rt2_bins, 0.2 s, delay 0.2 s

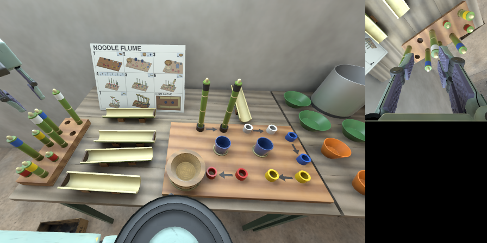R 608 367 261, 10 9 -99, -70 71 0, 41. Base. Head -8 48. Camera 234 -11 519, 66 -9 -74, -14 -99 0

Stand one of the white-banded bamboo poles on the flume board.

0 128 131 125 126 128 128 169 128 128 128 128 128
